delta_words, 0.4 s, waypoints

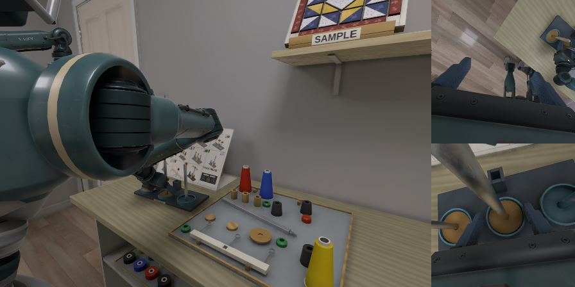R -211 375 804, 33 74 58, 86 1 -51, 74. L -581 -13 850, 0 100 0, 98 0 -20, 110. Base. Camera 1217, 0 22 98, 100 1 0

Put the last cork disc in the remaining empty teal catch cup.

R left 9 up 17 near 68 tipnear 2 cw 9 tipleft 3 open 1 L right 0 B500500500
